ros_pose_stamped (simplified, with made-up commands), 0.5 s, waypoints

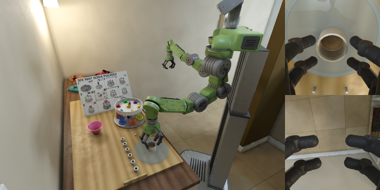R 495 -479 194, 0 0 -100, 75 66 0, 34, tips 19 -25 130, 18 25 130, -18 24 130, -18 -25 130. L 348 494 67, 0 0 -100, 70 71 0, 49, tips 19 32 146, 18 -32 146, -18 -32 146, -18 32 146. Base. Camera 139 1122 719, 34 -82 -46, -93 -38 -1
right_pose: {position: {x: 0.4953, y: -0.4792, z: 0.1935}, orientation: {x: 0.414, y: 0.910, z: -0.001, w: 0.001}}
right_gripper: {position: 0.0341}
right_thumb: {thumb_x: 0.0188, thumb_y: -0.0252, thumb_z: 0.1304}
right_index: {index_x: 0.0184, index_y: 0.0248, index_z: 0.1302}
right_middle: {middle_x: -0.0184, middle_y: 0.0245, middle_z: 0.1303}
right_ring: {ring_x: -0.0184, ring_y: -0.0246, ring_z: 0.1305}
left_pose: {position: {x: 0.3478, y: 0.4935, z: 0.0675}, orientation: {x: -0.380, y: -0.925, z: 0.000, w: 0.000}}
left_gripper: {position: 0.0487}
left_thumb: {thumb_x: 0.0188, thumb_y: 0.0324, thumb_z: 0.1465}
left_index: {index_x: 0.0184, index_y: -0.0323, index_z: 0.1463}
left_middle: {middle_x: -0.0184, middle_y: -0.0319, middle_z: 0.1462}
left_ring: {ring_x: -0.0184, ring_y: 0.0319, ring_z: 0.1463}
base: {forward: 0.0000, left: 0.0000, turn_left: 0.000}

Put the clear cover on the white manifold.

right_pose: {position: {x: 0.4958, y: -0.4797, z: 0.1929}, orientation: {x: 0.414, y: 0.910, z: -0.001, w: 0.001}}
right_gripper: {position: 0.0352}
right_thumb: {thumb_x: 0.0188, thumb_y: -0.0258, thumb_z: 0.1304}
right_index: {index_x: 0.0184, index_y: 0.0256, index_z: 0.1306}
right_middle: {middle_x: -0.0184, middle_y: 0.0238, middle_z: 0.1295}
right_ring: {ring_x: -0.0184, ring_y: -0.0249, ring_z: 0.1306}
left_pose: {position: {x: 0.3465, y: 0.4947, z: 0.0469}, orientation: {x: -0.383, y: -0.924, z: 0.000, w: 0.000}}
left_gripper: {position: 0.0197}
left_thumb: {thumb_x: 0.0188, thumb_y: 0.0211, thumb_z: 0.1461}
left_index: {index_x: 0.0184, index_y: -0.0209, index_z: 0.1459}
left_middle: {middle_x: -0.0184, middle_y: -0.0197, middle_z: 0.1462}
left_ring: {ring_x: -0.0184, ring_y: 0.0200, ring_z: 0.1460}
base: {forward: 0.0001, left: 0.0001, turn_left: 0.000}
